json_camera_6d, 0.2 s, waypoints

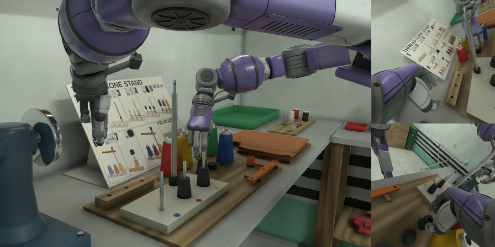R 49 85 963, -1 98 22, -26 21 -94, 33, tips 15 23 124, 24 71 125, 6 71 126, -10 40 66. L -180 26 706, -1 98 21, 26 21 -94, 35, tips 15 -22 124, 24 -72 125, 6 -72 125, -10 -40 66. Base. Camera 360, 1 -98 -21
{"right": {"position": [0.049, 0.085, 0.963], "rotation": [0.966, 0.065, -0.248, -0.257, 0.205, -0.944], "gripper": 0.033, "thumb": [0.015, 0.023, 0.124], "index": [0.024, 0.071, 0.125], "middle": [0.006, 0.071, 0.126], "ring": [-0.010, 0.040, 0.066]}, "left": {"position": [-0.180, 0.026, 0.706], "rotation": [0.965, -0.044, 0.260, 0.263, 0.209, -0.942], "gripper": 0.035, "thumb": [0.015, -0.022, 0.124], "index": [0.024, -0.072, 0.125], "middle": [0.006, -0.072, 0.125], "ring": [-0.010, -0.040, 0.066]}, "base": [0.000, 0.000, 0.000]}

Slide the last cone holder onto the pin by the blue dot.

{"right": {"position": [0.049, 0.089, 0.964], "rotation": [0.965, 0.063, -0.254, -0.262, 0.208, -0.942], "gripper": 0.032, "thumb": [0.015, 0.023, 0.124], "index": [0.024, 0.071, 0.125], "middle": [0.006, 0.071, 0.126], "ring": [-0.010, 0.040, 0.065]}, "left": {"position": [-0.179, 0.025, 0.706], "rotation": [0.964, -0.043, 0.262, 0.265, 0.214, -0.940], "gripper": 0.035, "thumb": [0.015, -0.022, 0.124], "index": [0.024, -0.072, 0.125], "middle": [0.006, -0.072, 0.125], "ring": [-0.010, -0.040, 0.067]}, "base": [0.000, 0.000, 0.000]}
